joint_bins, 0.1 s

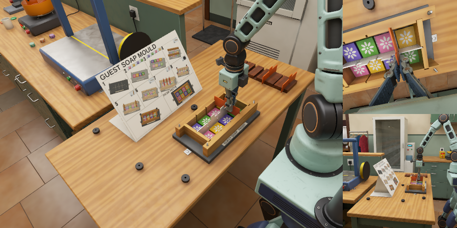R joints 45 24 33 131 -25 31 8, 371 -94 81, 0 0 -100, 0 -100 0, 1. Torso joints 412. Base. Camera -33 522 774, 56 -44 -70, -69 -72 -10

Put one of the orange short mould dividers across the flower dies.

127 129 127 128 127 127 129 0 128 128 128 128
